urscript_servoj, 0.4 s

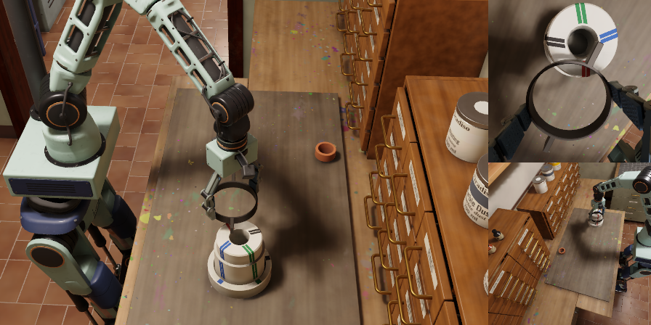R joints -15 23 -43 113 20 52 8, 432 -155 190, -1 1 -100, -74 -68 0, 113. Torso joints 426. Base. Camera 505 -1073 1204, -4 72 -70, 100 5 0
servoj([-0.2609, 0.4088, -0.7581, 1.9640, 0.3549, 0.9125, 0.1480])
rq_move(46)
set_torso([0.426])
set_base([0.000, 0.000, 0.0000])

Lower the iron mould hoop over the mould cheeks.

servoj([-0.0776, 0.5417, -0.7512, 1.7955, 0.4299, 0.9785, 0.1196])
rq_move(64)
